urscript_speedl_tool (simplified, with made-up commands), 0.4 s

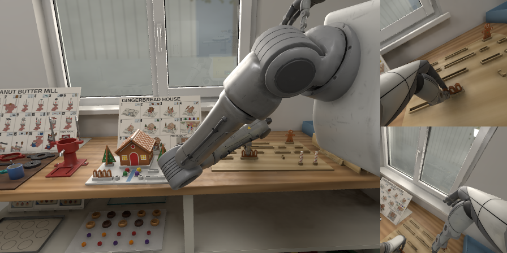R 388 -114 922, -30 94 13, -20 -19 96, 104, tips 9 -10 133, 25 112 135, 7 113 135, -11 113 131. L 244 385 927, 17 98 5, 6 4 -100, 0, tips 17 -40 134, 18 -58 135, 7 -47 77, -11 -43 68. Base. Camera 1281, -1 27 96, 100 2 0

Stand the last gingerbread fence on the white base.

right: speedl(in_tool([0.000, 0.000, 0.000, 0.00, 0.00, 0.00]), a=5)
right: rq_move(0)
right: set_thumb([0.000, 0.000, 0.000])
right: set_index([0.000, 0.000, 0.000])
right: set_middle([0.000, 0.000, 0.000])
right: set_ring([0.000, 0.000, 0.000])
left: speedl(in_tool([-0.006, 0.002, -0.105, 0.00, 0.00, 0.00]), a=5)
left: rq_move(255)
left: set_thumb([0.000, 0.000, 0.000])
left: set_index([0.000, 0.000, 0.000])
left: set_middle([-0.001, 0.000, -0.011])
left: set_ring([0.000, -0.001, -0.011])
set_base([0.000, 0.000, 0.000])
